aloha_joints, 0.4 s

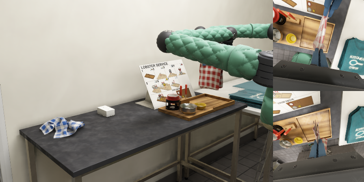R joints 106 47 -101 102 -69 97 -126, 741 -242 264, -24 0 -97, 0 -100 0, 3. L joints 98 6 -87 105 85 -94 99, 618 -241 265, 23 1 -97, 0 -100 -1, 3. Torso joints 677. Base. Camera -407 1362 583, 73 -63 -25, -66 -75 -1
[1.716, 0.100, -1.520, 1.838, 1.486, -1.642, 1.734, 0.03, 1.855, 0.827, -1.765, 1.780, -1.199, 1.687, -2.203, 0.02, 0.677, 0.000, 0.000, 0.000]

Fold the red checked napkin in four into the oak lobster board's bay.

[1.679, -0.066, -1.563, 1.672, 1.434, -1.601, 1.737, 0.05, 1.827, 0.953, -1.803, 1.777, -1.274, 1.682, -2.335, 0.00, 0.677, 0.000, 0.000, 0.000]
